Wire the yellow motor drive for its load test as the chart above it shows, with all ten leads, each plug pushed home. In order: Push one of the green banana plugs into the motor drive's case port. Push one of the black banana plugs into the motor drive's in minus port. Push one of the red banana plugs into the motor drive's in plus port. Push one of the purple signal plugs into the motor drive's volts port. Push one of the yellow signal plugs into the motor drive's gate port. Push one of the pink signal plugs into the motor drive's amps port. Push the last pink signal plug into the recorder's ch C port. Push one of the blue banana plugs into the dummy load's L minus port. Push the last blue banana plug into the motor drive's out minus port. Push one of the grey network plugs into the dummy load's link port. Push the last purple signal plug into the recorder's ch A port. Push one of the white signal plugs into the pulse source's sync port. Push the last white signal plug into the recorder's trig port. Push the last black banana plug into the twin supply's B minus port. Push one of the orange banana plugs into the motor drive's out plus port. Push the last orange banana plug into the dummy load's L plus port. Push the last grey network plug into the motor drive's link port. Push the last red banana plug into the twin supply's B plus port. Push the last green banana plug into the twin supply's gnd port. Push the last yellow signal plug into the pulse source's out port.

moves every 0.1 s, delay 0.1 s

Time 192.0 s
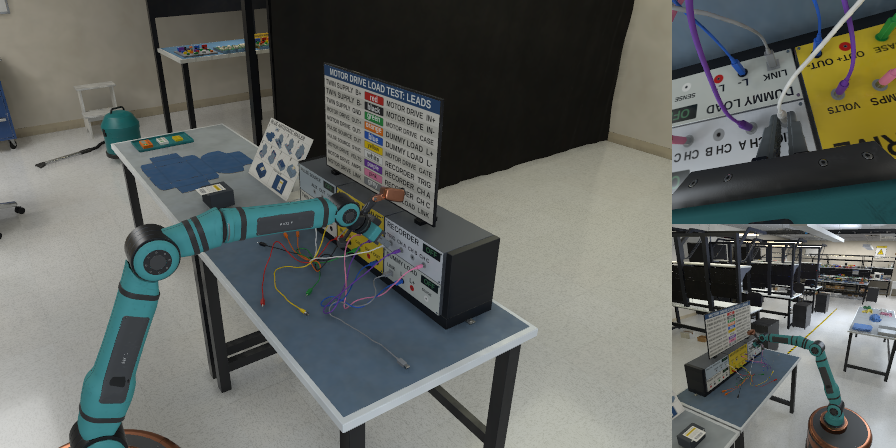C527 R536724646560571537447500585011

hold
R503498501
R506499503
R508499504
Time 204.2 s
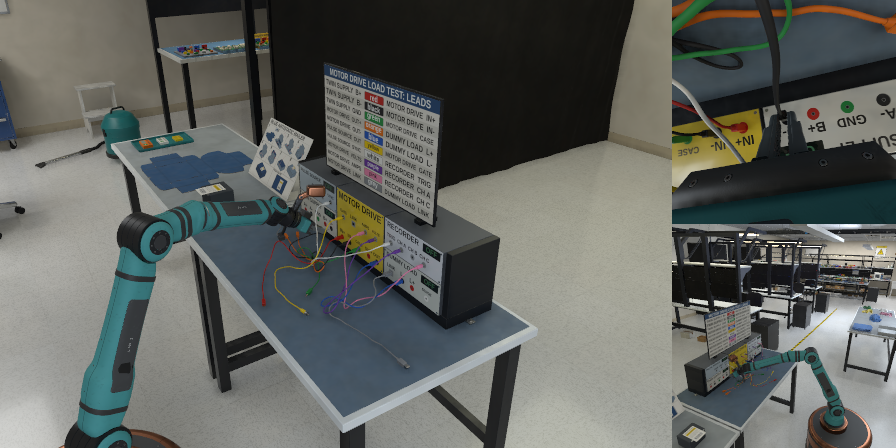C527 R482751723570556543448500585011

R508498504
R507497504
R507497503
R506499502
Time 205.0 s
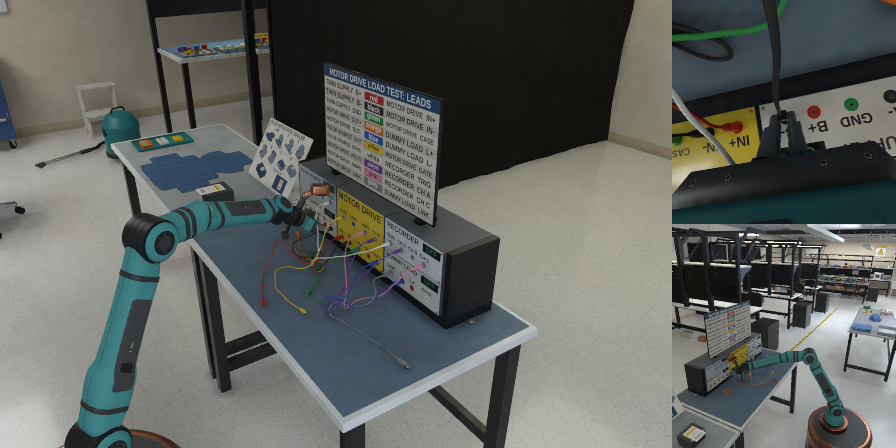C527 R486751725570556543447500585011

R504499501
R506499503
R509500504
R510500505
hold
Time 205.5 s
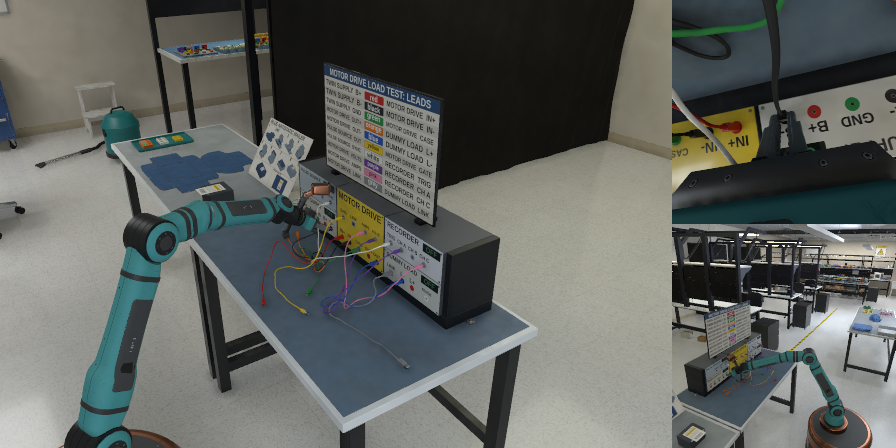C527 R486751726570557543448500585011

R507500503
hold
hold
R503499501
R502499500501500499515
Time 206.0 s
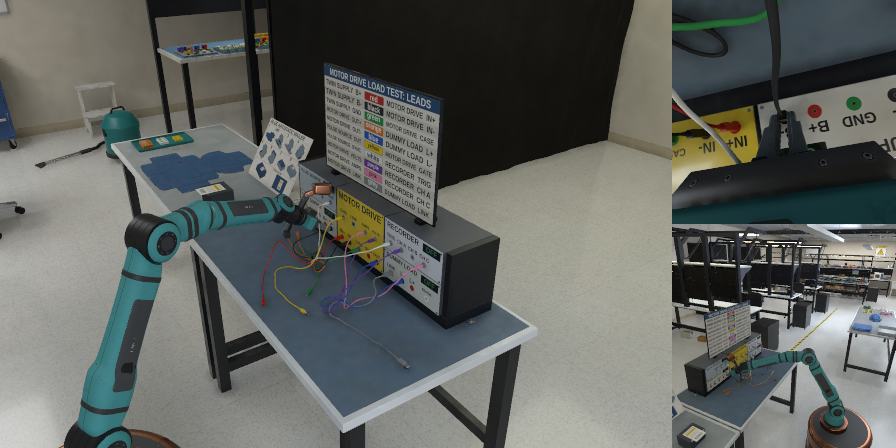C527 R487751726570557543448500585011

R501499500
hold
hold
R496495497
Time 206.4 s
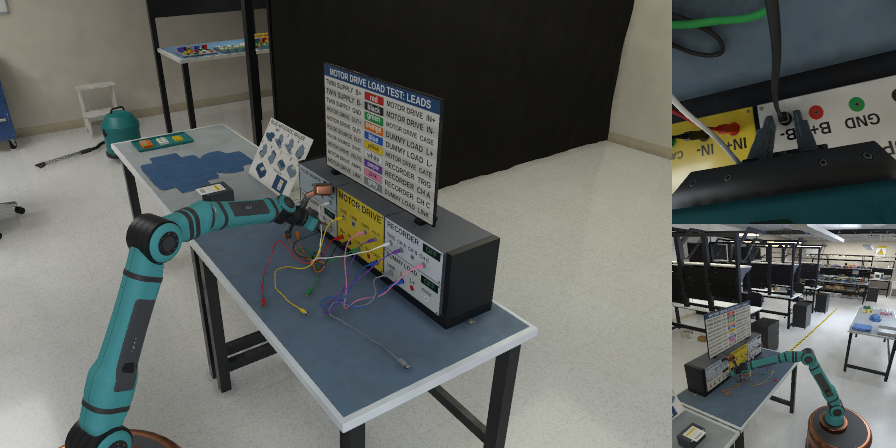C527 R488751727570557543448500585026

R489490492
R478482487
R462471484
R449462485
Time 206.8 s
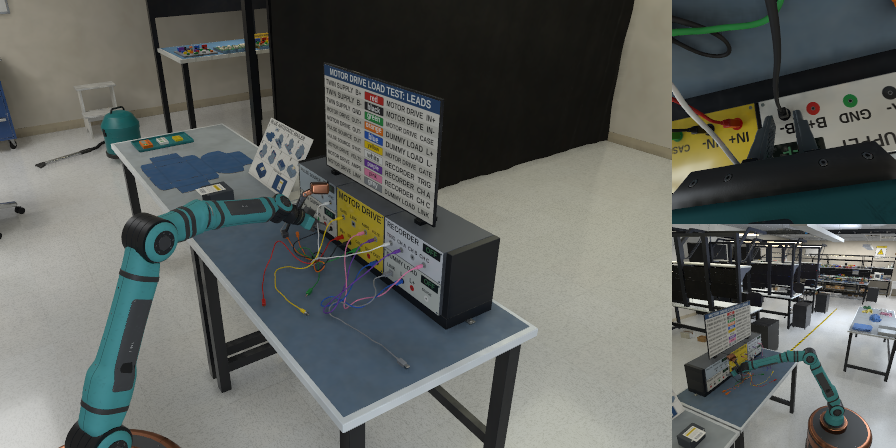C527 R484748724570556543448500585026

R440458489
R437456493
R435456496
R436454497500499501500
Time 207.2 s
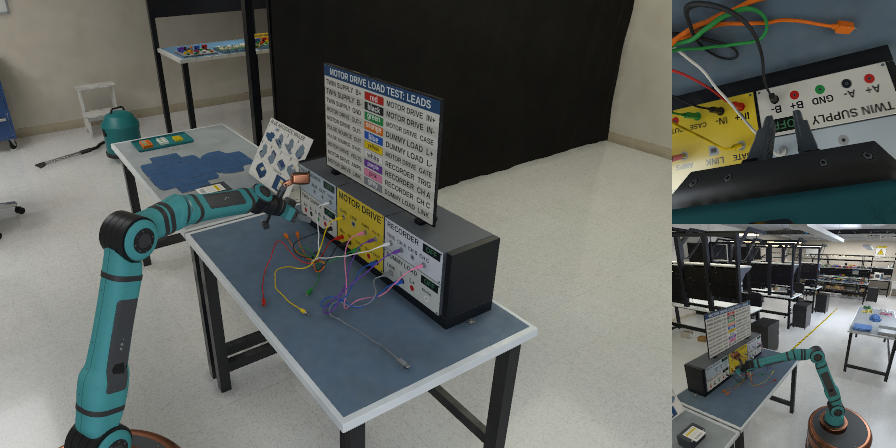C527 R469738721571556543448500585026

R443450501499494502500
R453449505498489503500
R469456511497483504500
R483465514497478505500
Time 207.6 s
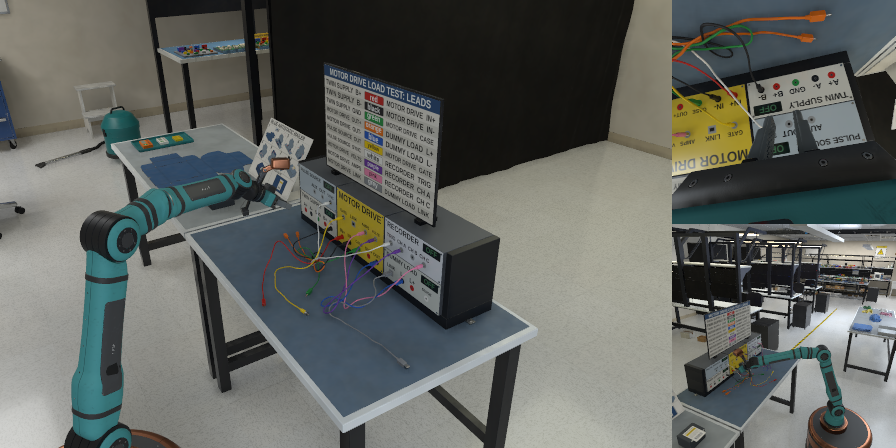C527 R450722722567558547442500582026

R492479516496475506500
R497488517496474505500
R498494518496473505500
R499498517495473504500
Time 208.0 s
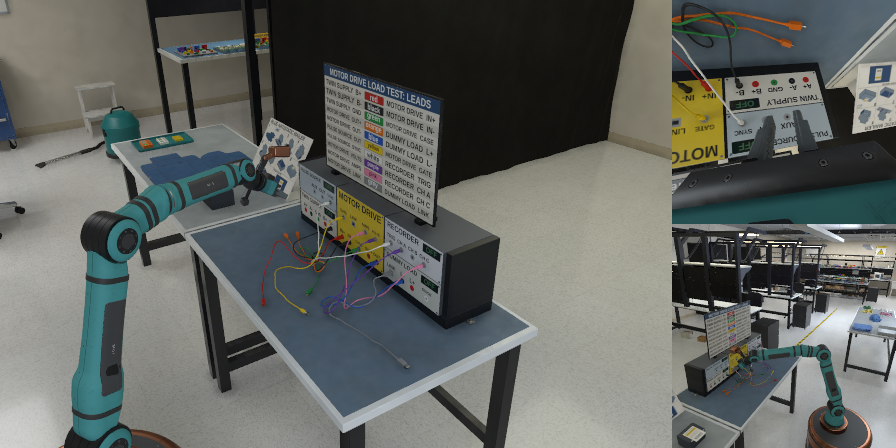C527 R446716727551564558424501565026

R499498516495473504500
R499499515495473504500
R499499515495473504500
R498499515495473503500
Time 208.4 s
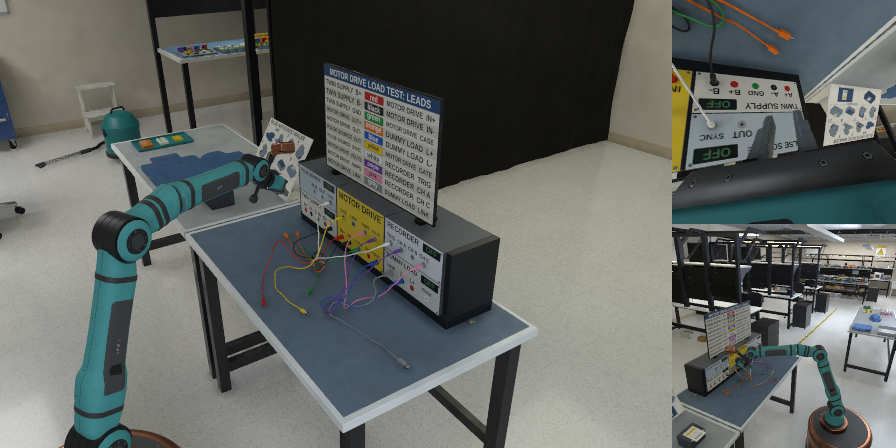C527 R446716732531569565409501542026

R498500515494473502500
R498500514494473502500
R498501514493473502500
R499505513493473501500
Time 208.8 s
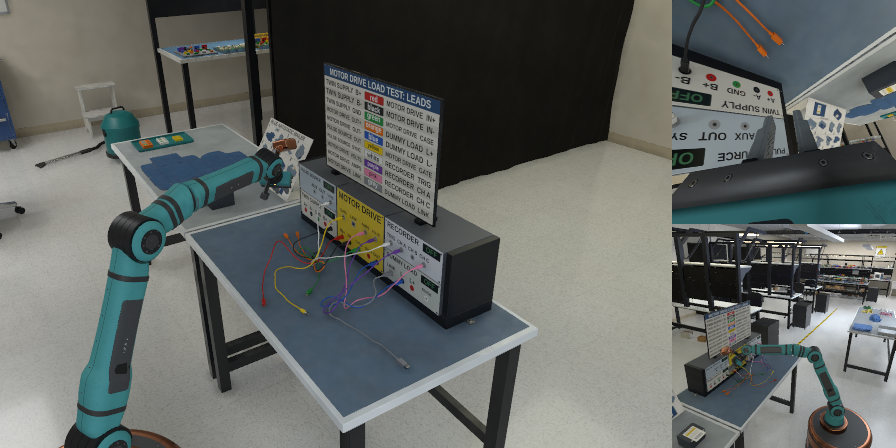C527 R445716737511574566401501515026

R499517513493474501500
R499533512494475500500
R499550510495478500500
R500563508496481500500
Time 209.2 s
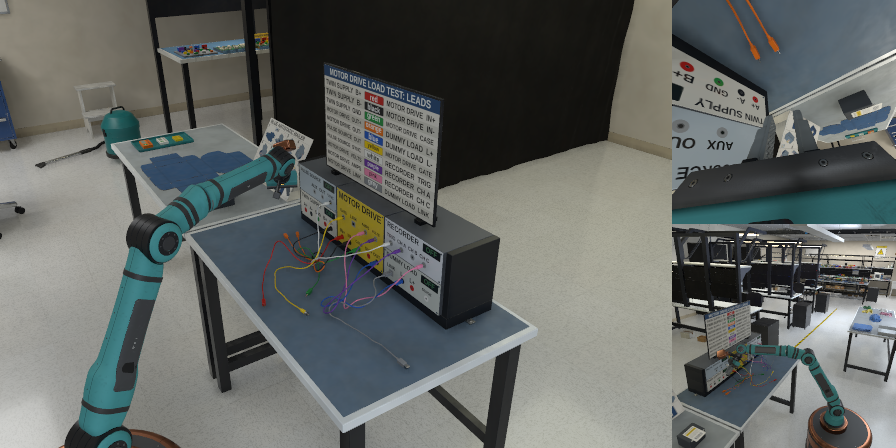C527 R445722741493579561401501488026

R499569506496485500500
R500568504497489500500
R499558502498493500500
R500544500499496500500
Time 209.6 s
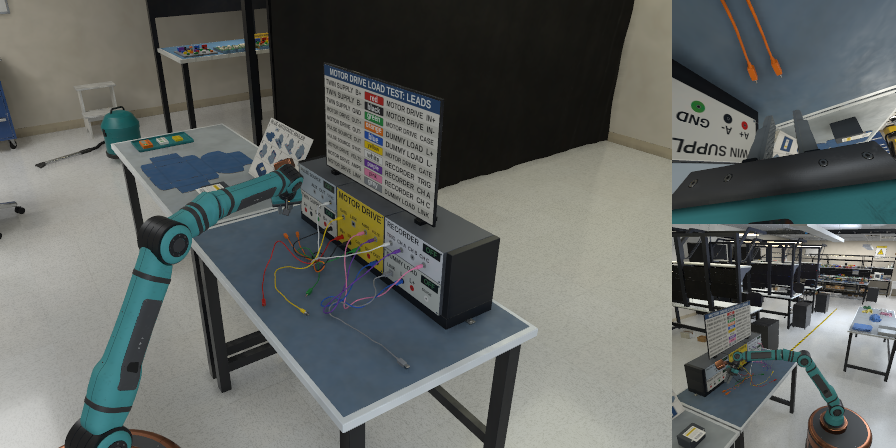C527 R445743744484582556404500472026

R499527499
R500514498
hold
hold
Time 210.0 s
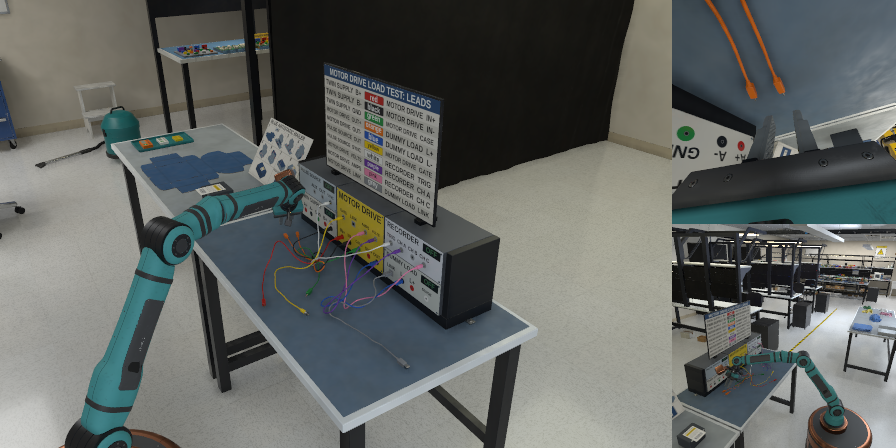C527 R445752744483582555405500470026

R500499499
hold
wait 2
R500502499505498501500
R500507499509497503500
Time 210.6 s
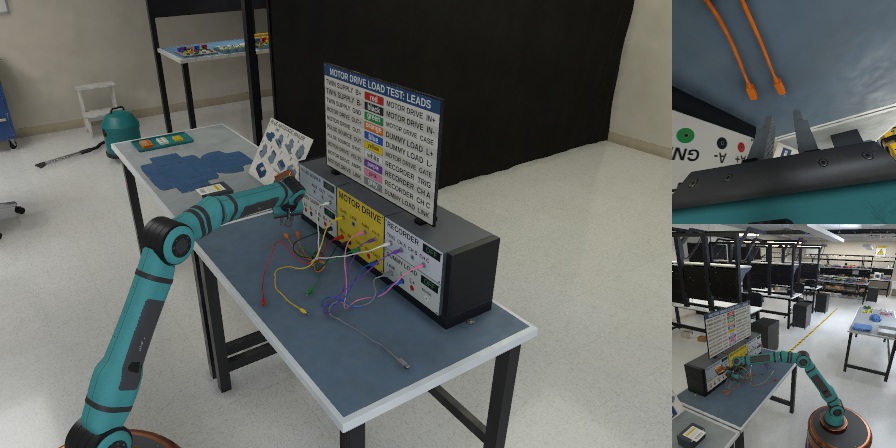C527 R445753744483582555405500470026

R500513499515495505500
R500518499519494507500
R499521499521493508500
R499523499521493508500
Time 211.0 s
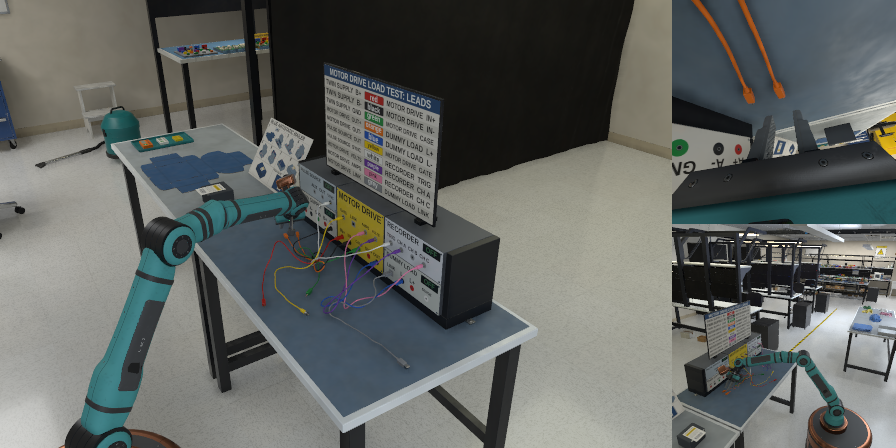C527 R445757744476572565406500465026

R500525499516495506500
R501525499511497504500
R500518499
hold
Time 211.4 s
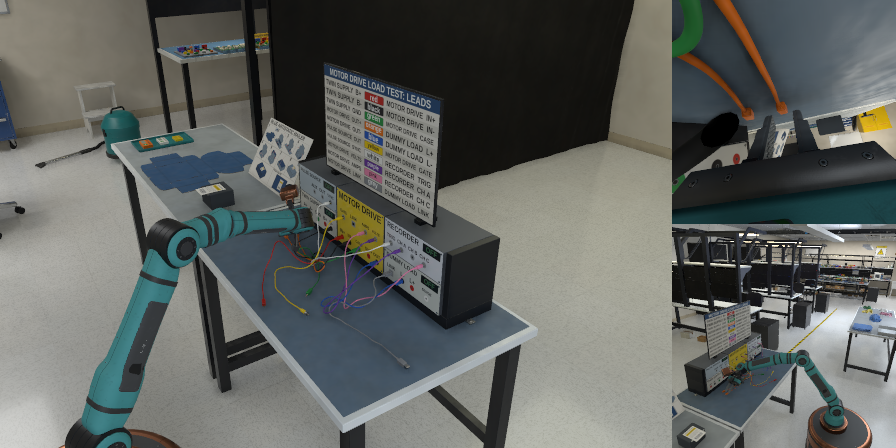C527 R445765744468559574408500460026

hold
R500500499501500500474
R500499499
hold
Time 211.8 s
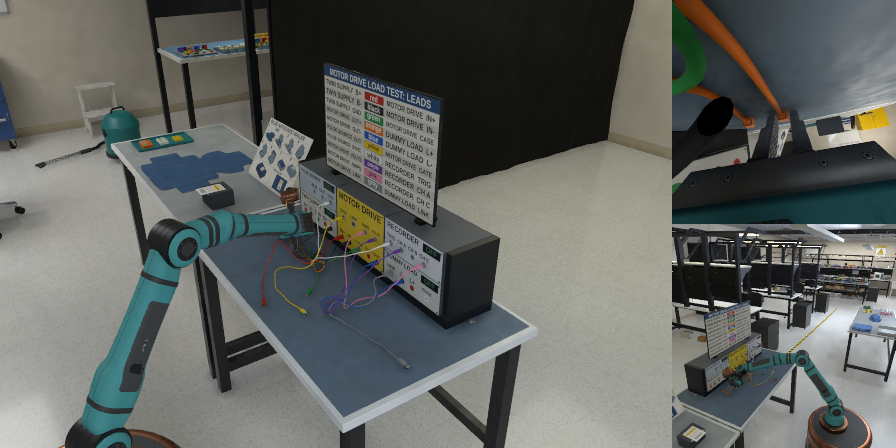C527 R445767744467557575409500460011

hold
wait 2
R499484498
R498469496500502500500
R494453488500507500500
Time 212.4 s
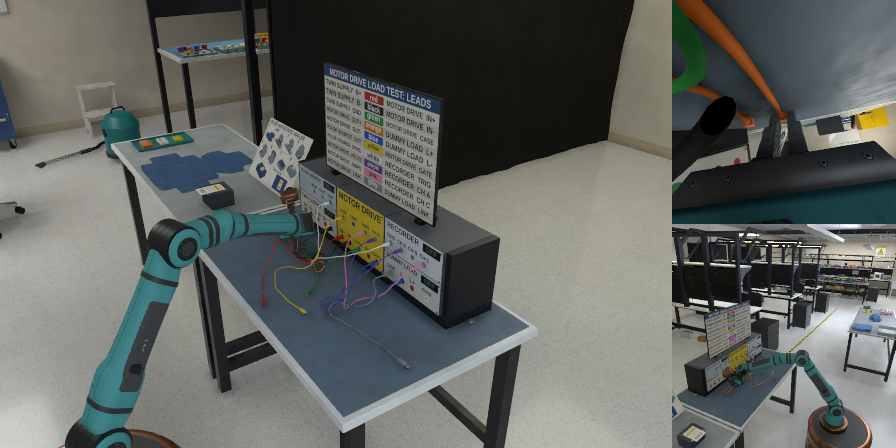C527 R445766744467557575409500460011

R490444478500514500500
R485444468500520500500
R483445462500524500500
R483447458500526500500
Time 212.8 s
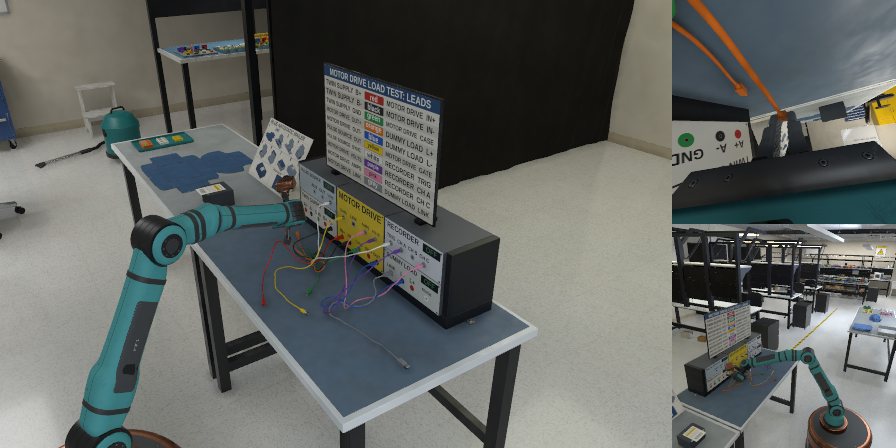C527 R442750738477557579404500473011

R486447456500527500500
R496444454500526499500
R508443453500525499500
R519452449500525499500
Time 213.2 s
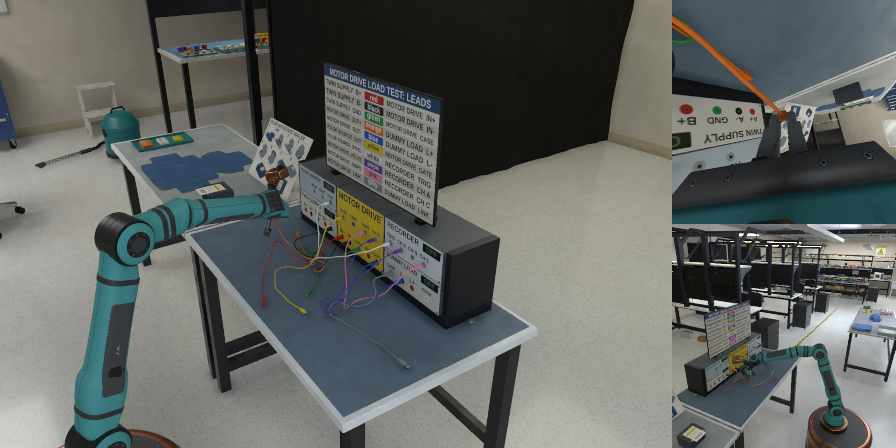C527 R438736727497557582400499497011

R527466446501526499500
R531480442501527499500
R532490441500528499500
R533496440500528500500
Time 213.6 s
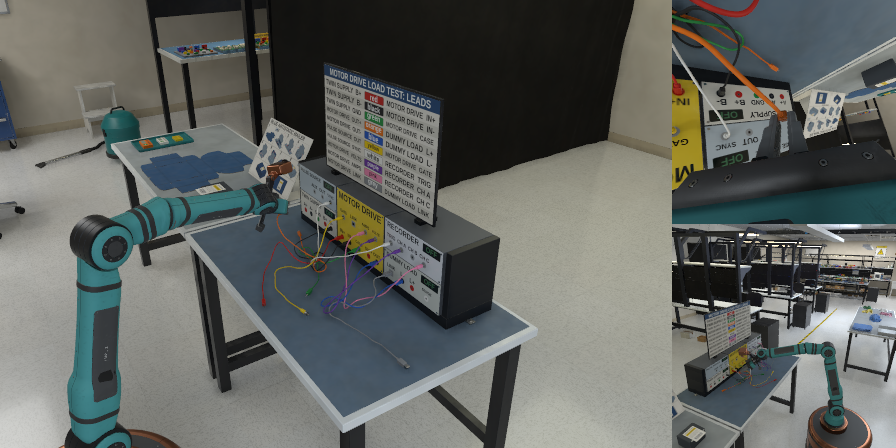C527 R447724709522556580404500527011

R533498439500528500500
R533499438500528499500
R533499438499528499500
R532499438499528499500
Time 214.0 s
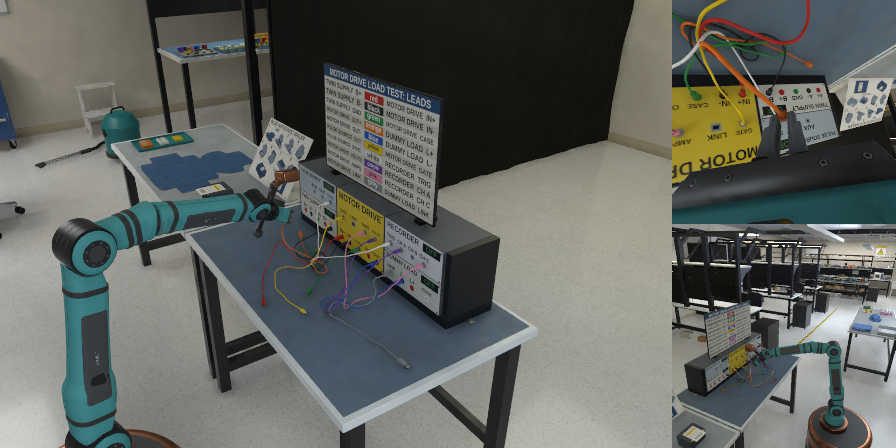C527 R457724691543556570415499553011

R533499438499528499500
R533502438500528499500
R536506441500527499500
R544518456500522499500
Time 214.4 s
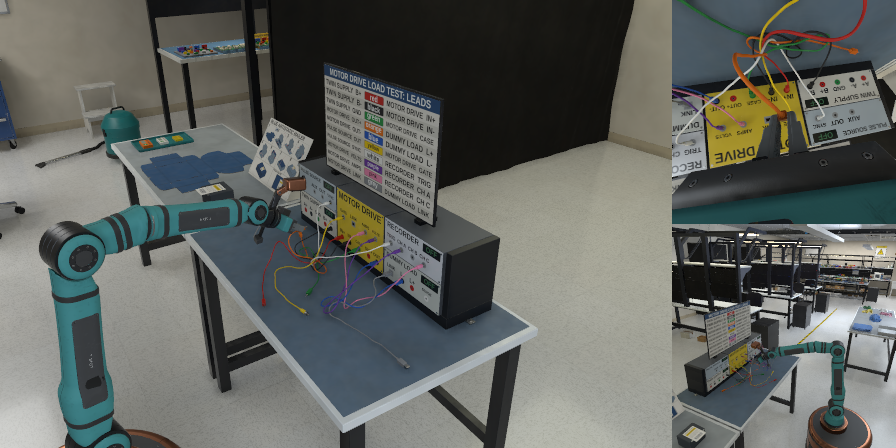C527 R465724675559556557431499572011

R553529475499516499500
R560540494499509500500
R563544506
R564545509
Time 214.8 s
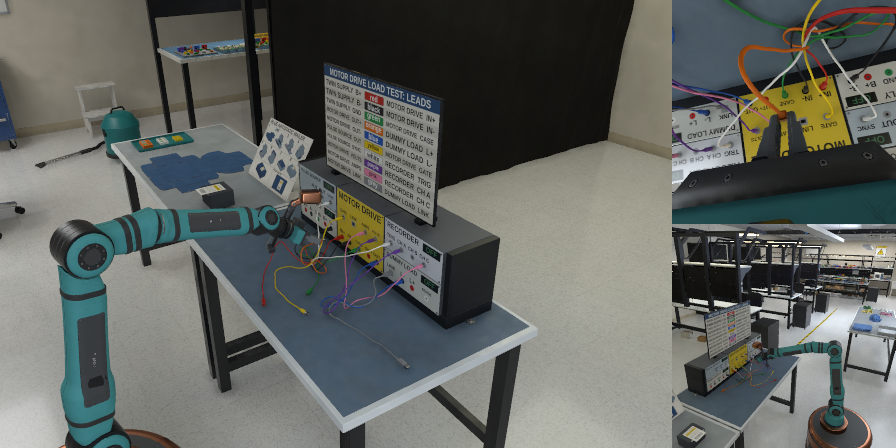C527 R482732666570556544447500585011

R564543508
R564539504
R562534500
R553524501
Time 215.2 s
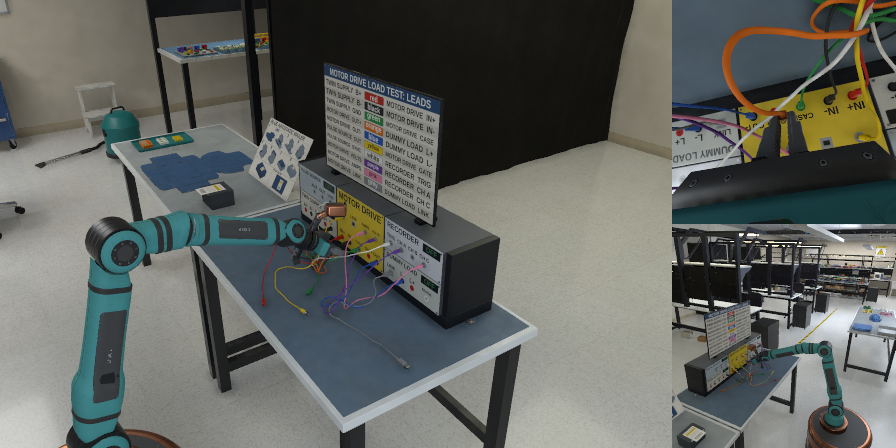C527 R499744669570557544447500585011

R542515502
R526507504
hold
hold
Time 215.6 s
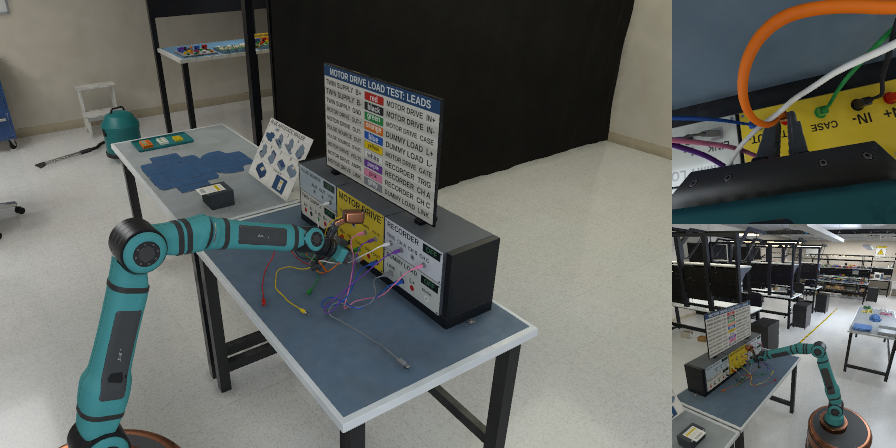C527 R515751670570557544447500585011

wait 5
R499499500
hold
hold
R499499500
hold
R503498502
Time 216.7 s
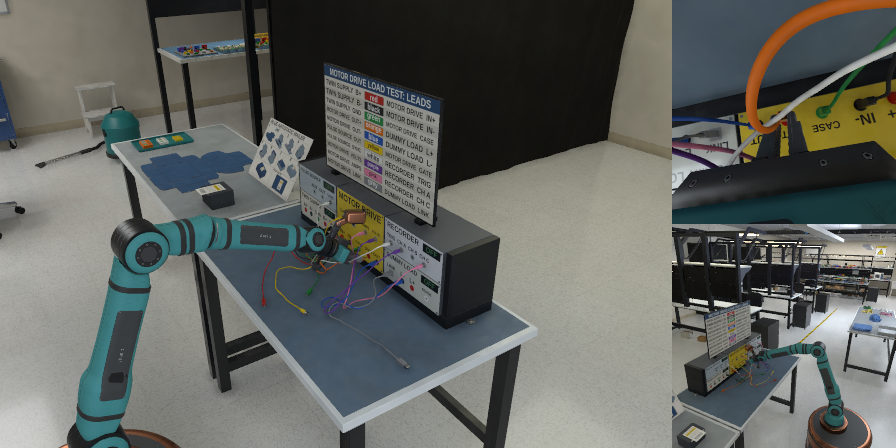C527 R515751670570556544447500585011

R506497504
R509497506
R510498506
R507498505
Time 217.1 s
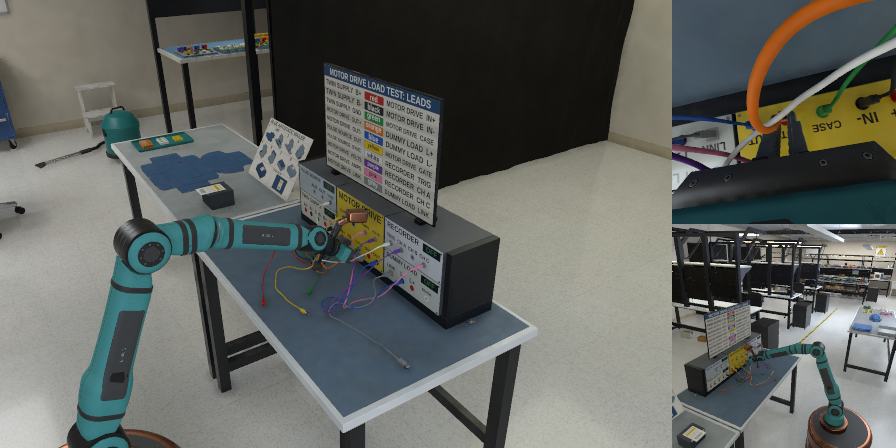C527 R517751671570557543447500585011

hold
hold
R501499501
hold
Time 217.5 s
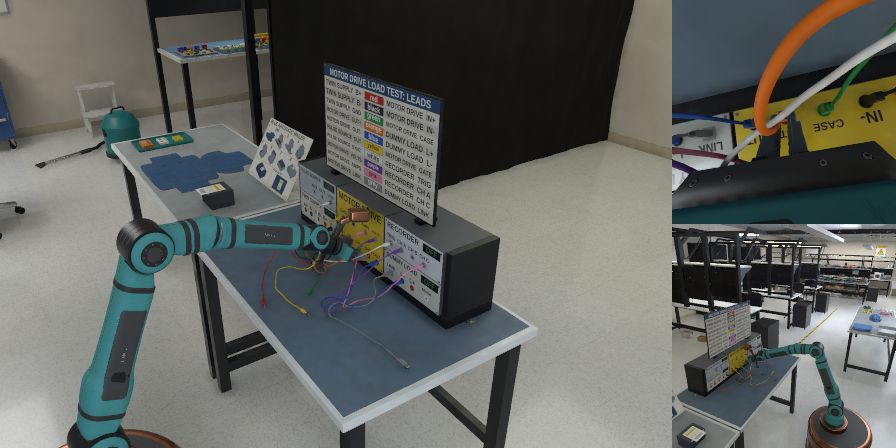C527 R519751672570556543448500585011

hold
R503499502
R505499504
R508500506
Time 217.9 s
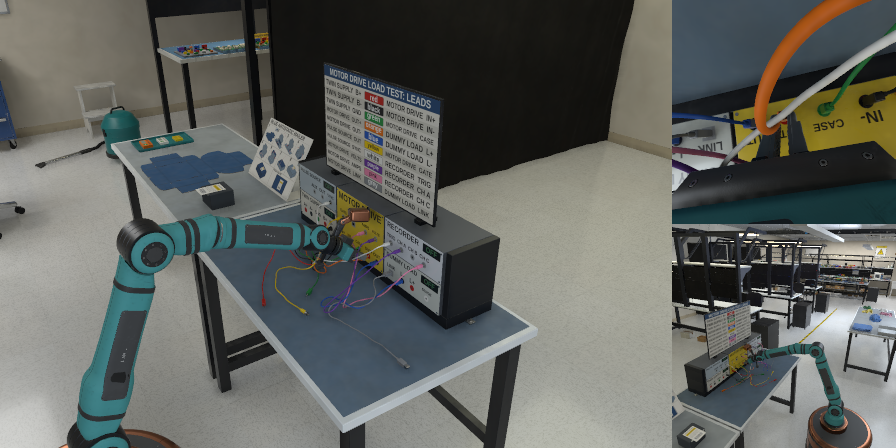C527 R519751672570557543448500585011

R509500507
R509500506
hold
R505500504
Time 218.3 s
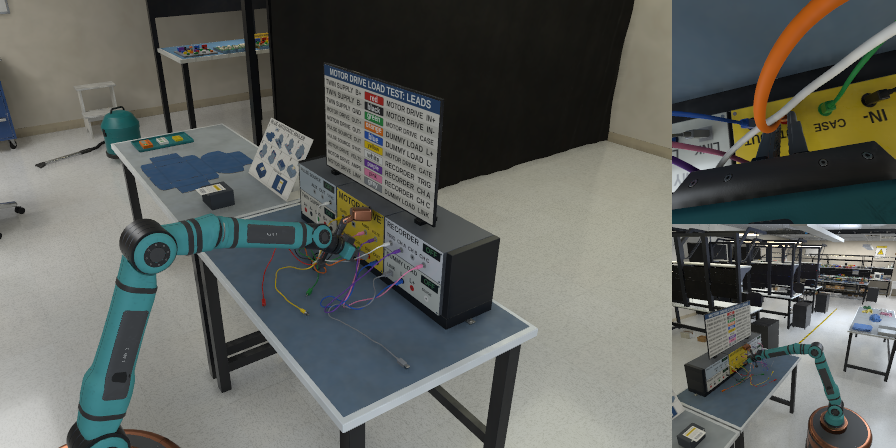C527 R520751673570557543448500585011

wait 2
R502499503
R500499502501500499515
R500499501
hold
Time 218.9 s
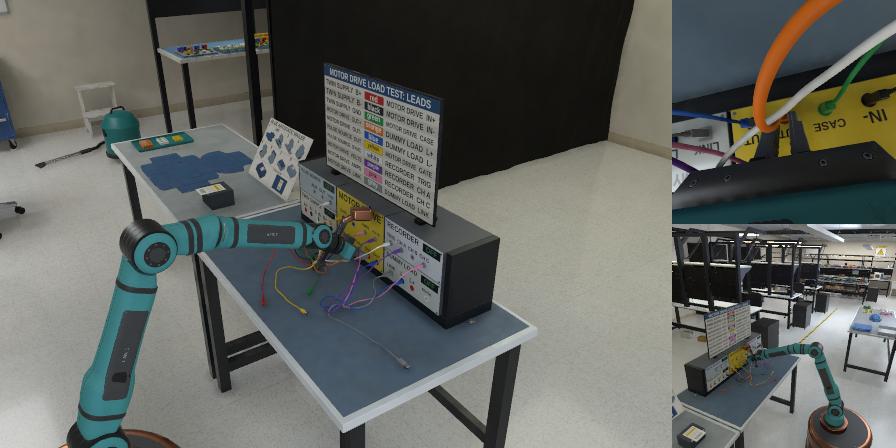C527 R520751673570557543448500585025

hold
R496496498
R489491493
R478484488
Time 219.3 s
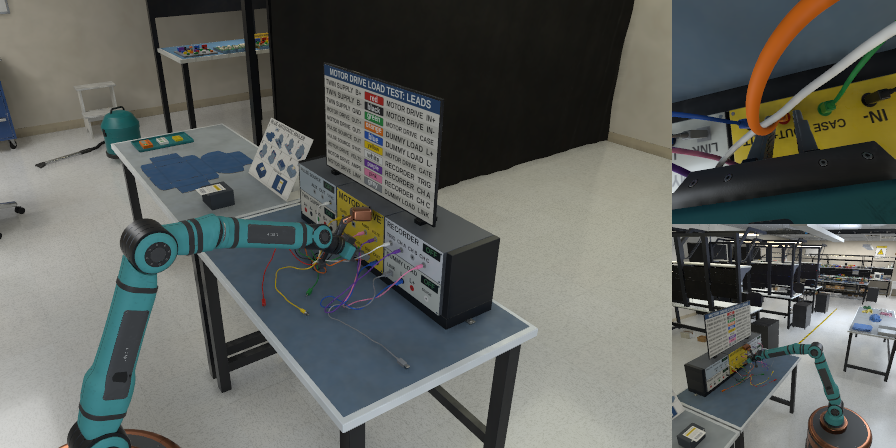C527 R520751673570557543448500585026

R463473485
R451464486
R443459490
R439457494
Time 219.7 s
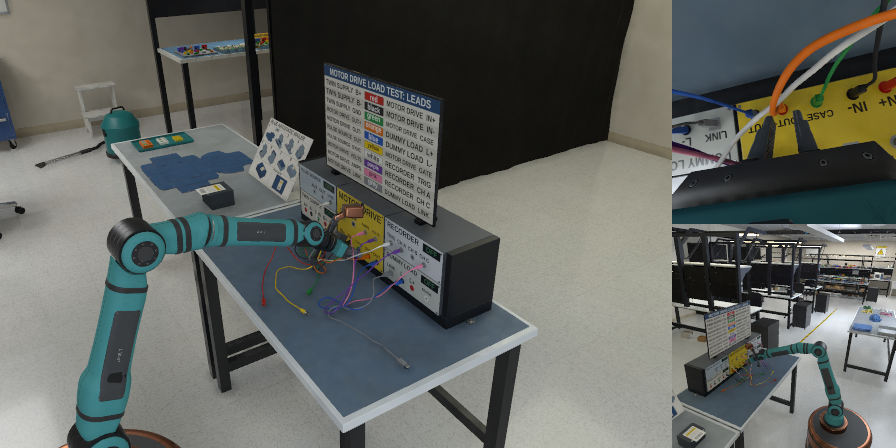C527 R512745670570556543448500585026

R437457497
R437456499500499500500
R439455504500497501500
R443453512499494501500
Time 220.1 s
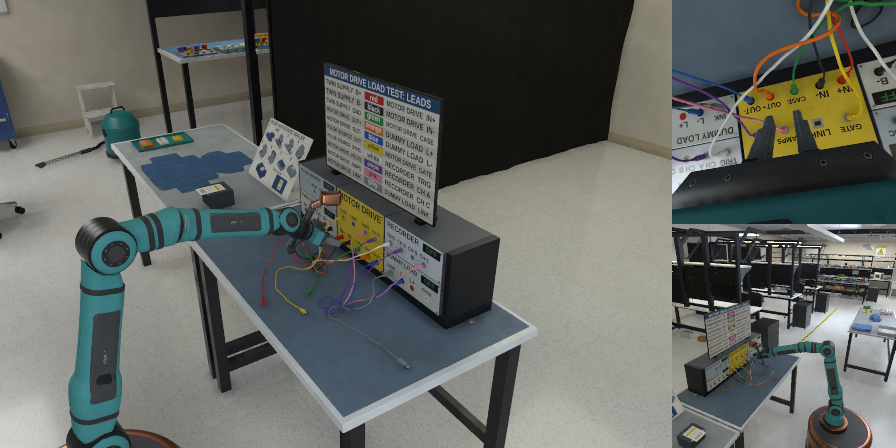C527 R496734668570556543448500585026

R453456527498488503500
R462462541496482505500
R470473551496478506500
R474485556495475506500
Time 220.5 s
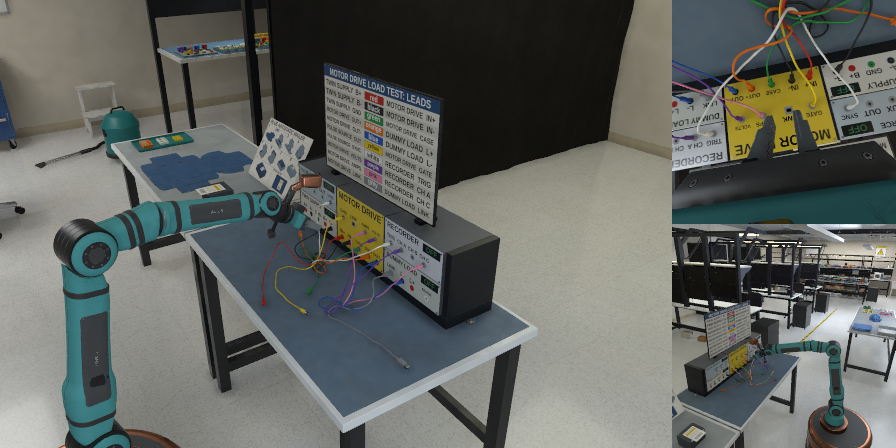C527 R478719674565559548440500580026

R475492558495474506500
R475497558495474505500
R475499557495474505500
R475500557495474505500
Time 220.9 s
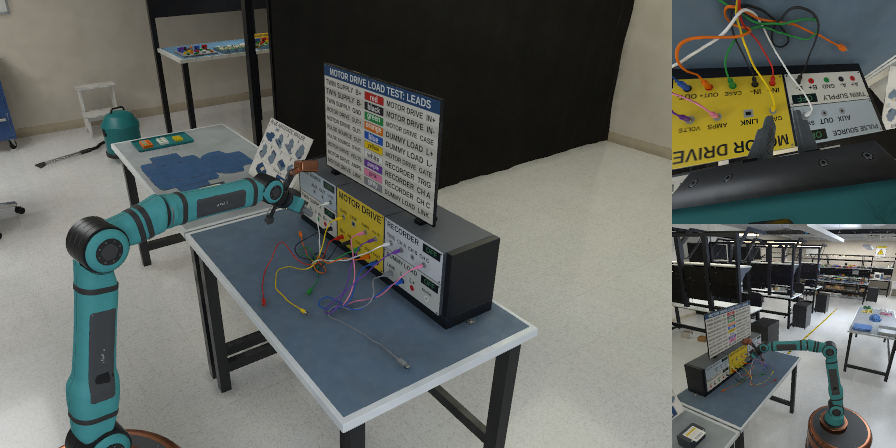C527 R470716691547566559422501562026

R475500556494474504500
R476500556494474504500
R476500555494474503500
R476501555493474503500
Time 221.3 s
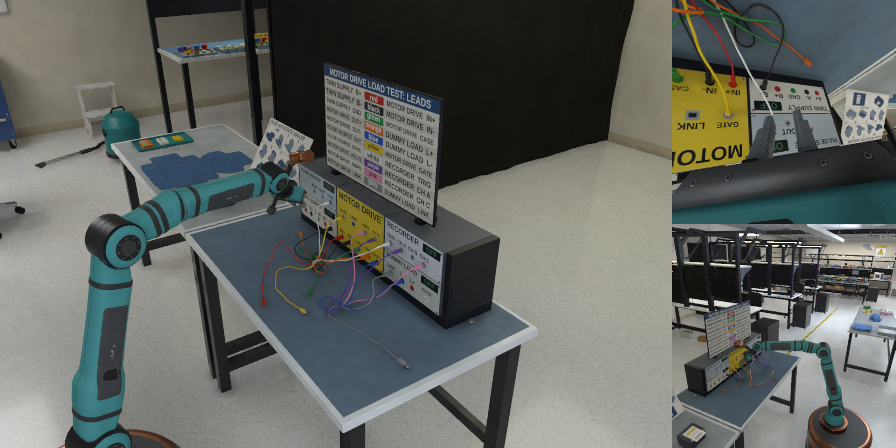C527 R462716708528572564408501540026

R476505555493474502500
R477513553493475502500
R479528550494476502500
R481544544494479501500
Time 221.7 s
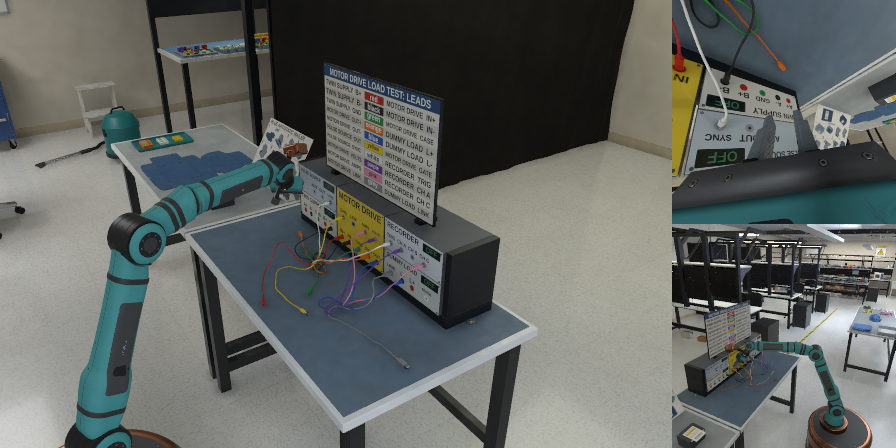C527 R455717725510577563401501514026

R485558536495483501500
R488565528496486501500
R492566521497489501500
R497563517498492500500
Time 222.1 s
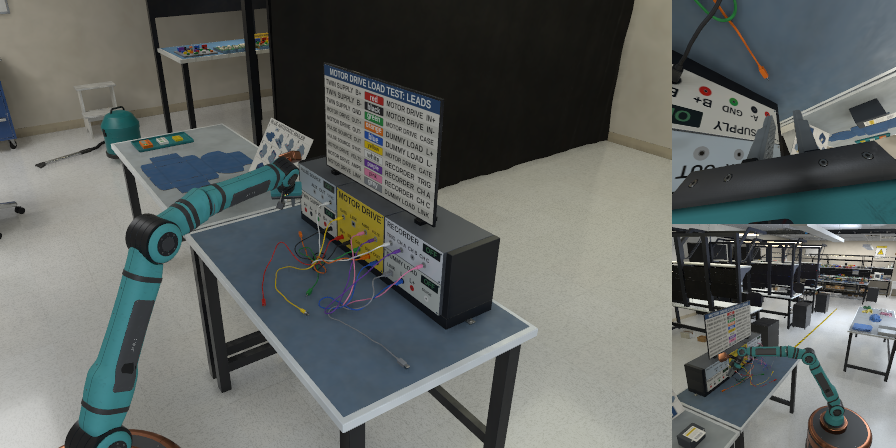C527 R450733737497581559400500494026

R502552513499495500500
R505540510
R505524505
hold
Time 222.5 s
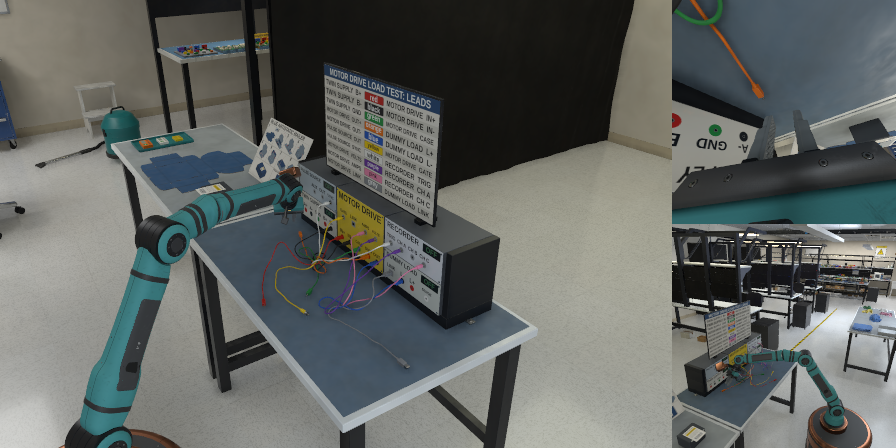C527 R449749742493582557401500487026

hold
hold
R500499499
hold
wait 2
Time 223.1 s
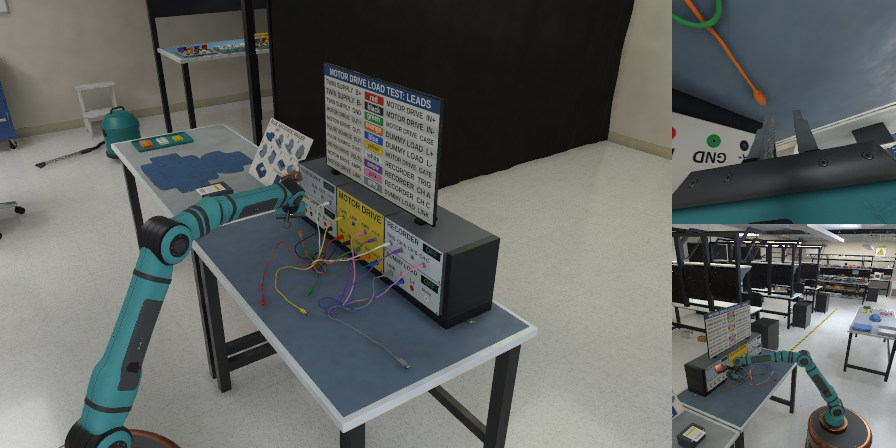C527 R450754743492582557401500487026

R500498498
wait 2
R504501500505501500503
R509506503510502501500
R514512506516503502500
R518516508521503502500
R520519509523504502500
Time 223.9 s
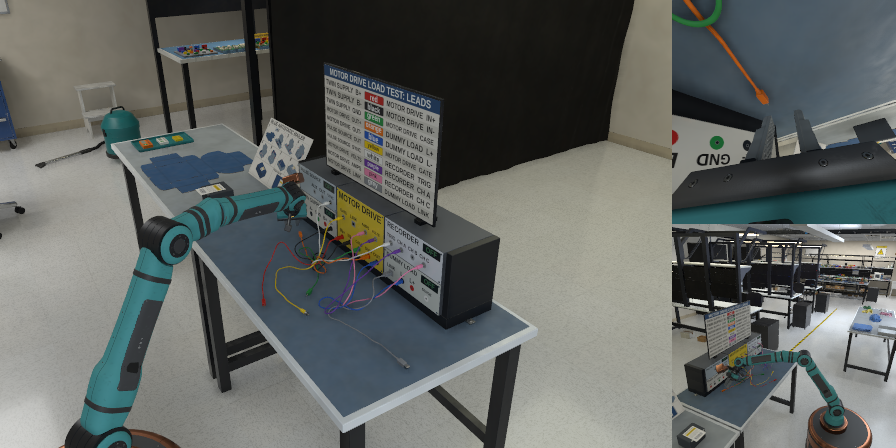C527 R452755744492577563401500488029

R520521508522504502500
R516524505517504501500
R511524502
R505518501506502500500
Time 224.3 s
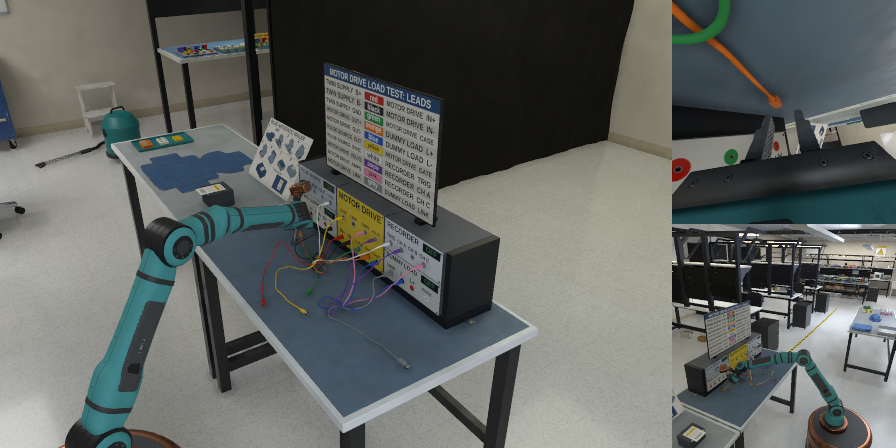C527 R458762747493561579400500492029

R502510500
R501504499501500500500
R500500499500500500471
R500499499
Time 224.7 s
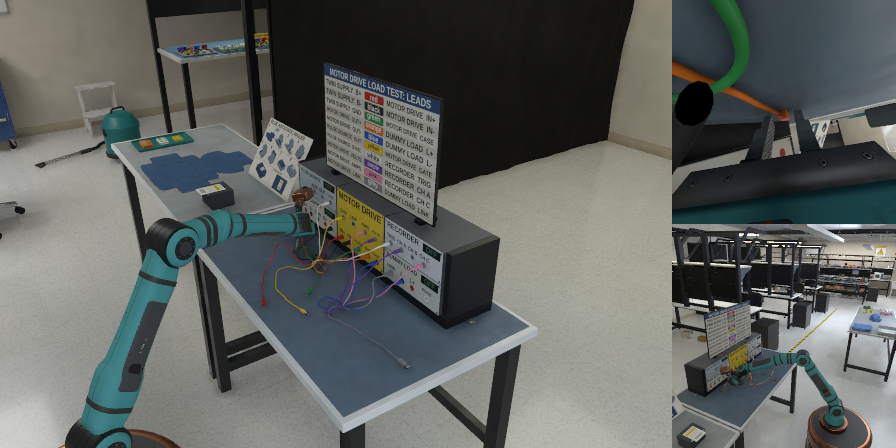C527 R459767747494557582400500493029

hold
hold
hold
hold
R493486495
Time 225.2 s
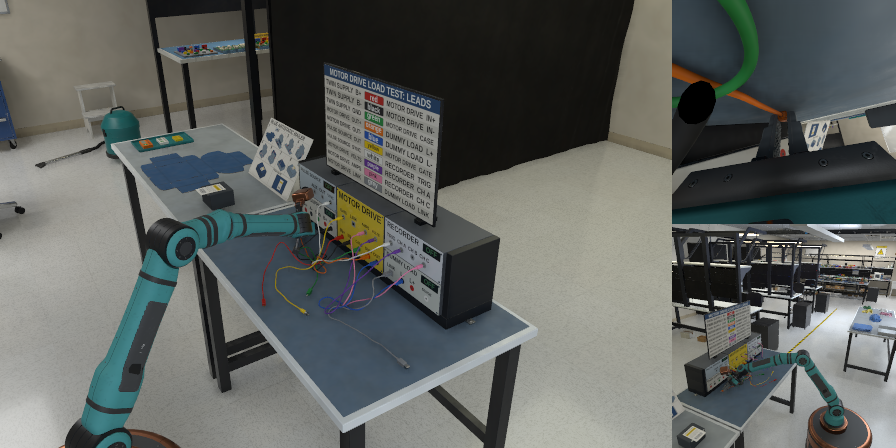C527 R459767747494558582400500493011

R486473490
R477456480500503500500
R470447471500507500500
R466444463500511500500
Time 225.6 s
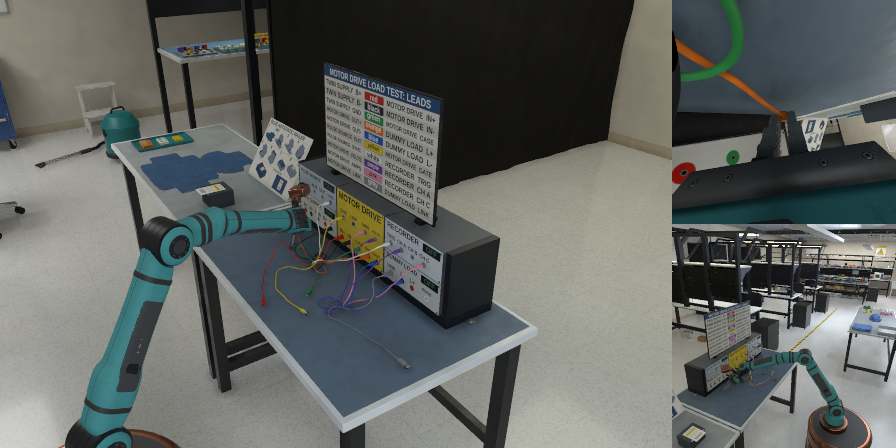C527 R455760744495558582400500494011

R464444457500514500500
R468444453500516500500
R474442451500516500500
R485439452500515500500
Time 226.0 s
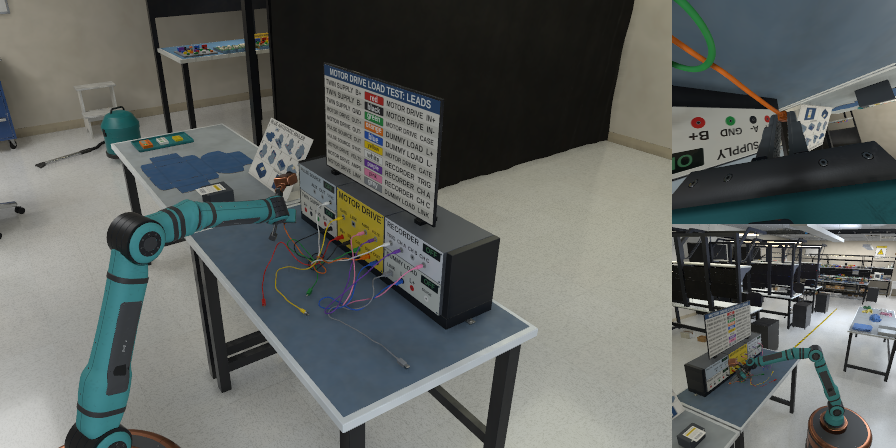C527 R445743732507557582400500509011

R497437452500514500500
R511439450500513499500
R521444447500512499500
R529455441500513499500
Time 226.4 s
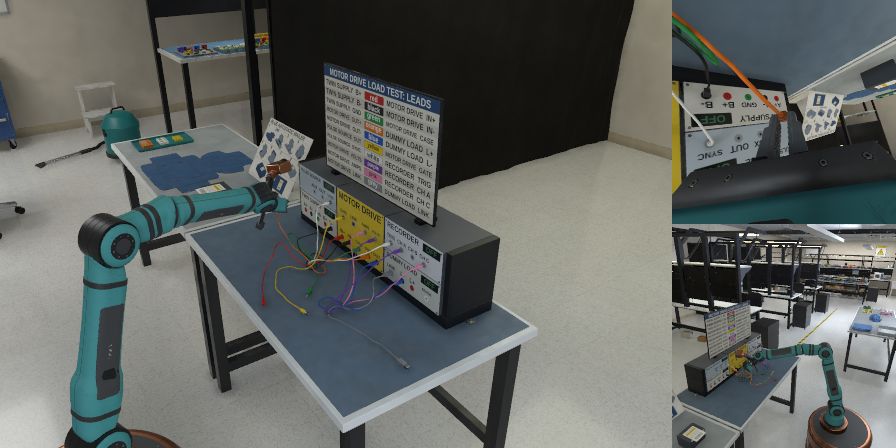C527 R444725717519557580403500523011

R535468435500514500500
R538481431500515500500
R539490428500515500500
R540495427500515499500
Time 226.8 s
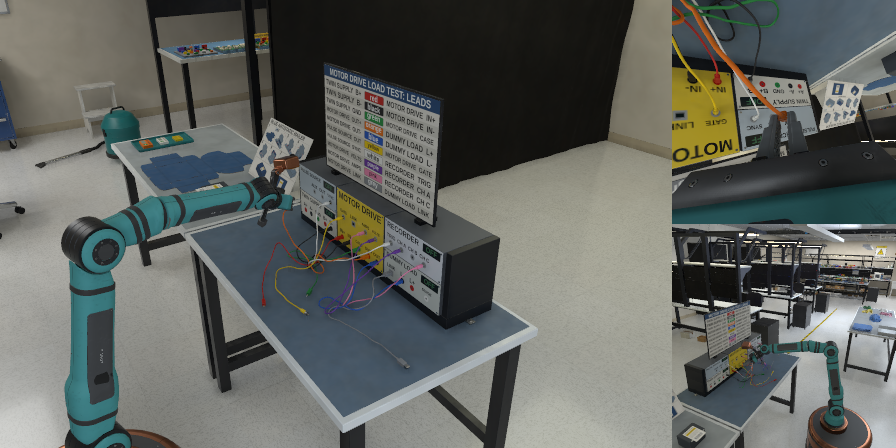C527 R455715699530557577407500536011

R540499426500516499500
R540499426500516499500
R540500426499516500500
R539499425499516500500
